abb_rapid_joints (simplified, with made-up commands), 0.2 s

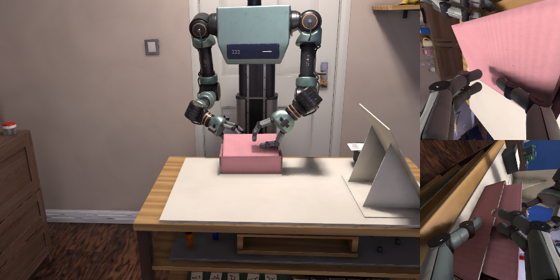R joints -17 -3 109 60 -76 -67, 389 -24 86, 28 86 -44, 35 33 87, 24, tips 0 -22 145, 12 20 147, -12 18 146. L joints 11 -1 96 47 -96 -73, 497 61 122, 9 -74 -67, -7 67 -74, 21, tips 0 18 144, 12 -20 146, -12 -20 146. Torso joints 772. Base. Camera 1880 166 592, -93 -20 -32, -20 98 -3
T_ROB_R: MoveAbsJ [-16.9,-2.9,109.1,59.8,-75.8,-66.9], v10, fine, tool0;
T_ROB_R: g_MoveTo 23.6;
T_ROB_R: Set_thumb [0.0,-21.5,145.3];
T_ROB_R: Set_index [11.5,20.4,146.8];
T_ROB_R: Set_middle [-11.5,18.0,145.9];
T_ROB_L: MoveAbsJ [11.5,-0.8,96.1,47.0,-96.4,-73.0], v10, fine, tool0;
T_ROB_L: g_MoveTo 21.3;
T_ROB_L: Set_thumb [0.0,18.3,144.0];
T_ROB_L: Set_index [11.5,-20.1,146.4];
T_ROB_L: Set_middle [-11.5,-20.0,146.4];
Set_torso [772.0];
Set_base [0.0,0.0,0.0];

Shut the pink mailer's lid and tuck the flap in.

T_ROB_R: MoveAbsJ [-19.6,1.4,113.4,63.4,-75.1,-64.6], v150, fine, tool0;
T_ROB_R: g_MoveTo 25.4;
T_ROB_R: Set_thumb [0.0,-22.4,145.3];
T_ROB_R: Set_index [11.5,20.0,147.0];
T_ROB_R: Set_middle [-11.5,22.8,146.9];
T_ROB_L: MoveAbsJ [10.0,-1.2,96.1,46.7,-95.7,-73.7], v80, fine, tool0;
T_ROB_L: g_MoveTo 30.9;
T_ROB_L: Set_thumb [0.0,28.6,147.1];
T_ROB_L: Set_index [11.5,-19.8,146.3];
T_ROB_L: Set_middle [-11.5,-19.5,146.4];
Set_base [0.0,-0.1,0.0];
